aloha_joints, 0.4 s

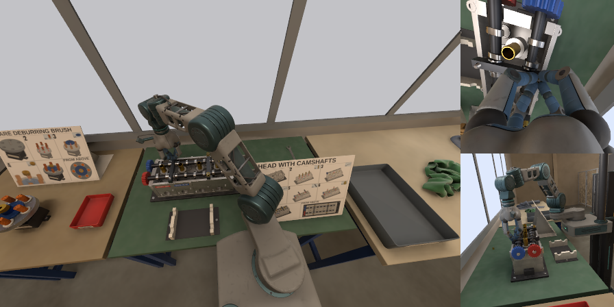R joints -13 -35 34 72 0 74 80, 527 382 174, -1 -1 -100, 86 -52 0, 6, tips 0 -11 156, 16 0 158, 0 14 156, -10 0 156. Torso joints 574. Base. Head -6 49. Camera 17 154 744, 66 -7 -75, -10 -99 0
[-0.235, -0.606, 0.601, 1.258, -0.002, 1.292, 1.388, 0.04, 0.000, -0.011, 0.156, 0.016, 0.000, 0.158, 0.000, 0.014, 0.156, -0.010, 0.000, 0.156, 0.574, 0.000, 0.000, 0.000, -0.102, 0.850]

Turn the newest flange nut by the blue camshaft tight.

[-0.279, -0.549, 0.596, 1.266, 0.008, 1.284, 2.078, 0.00, 0.000, 0.013, 0.140, -0.026, 0.000, 0.126, 0.000, -0.025, 0.124, 0.029, 0.000, 0.124, 0.574, 0.000, 0.000, 0.001, -0.104, 0.850]
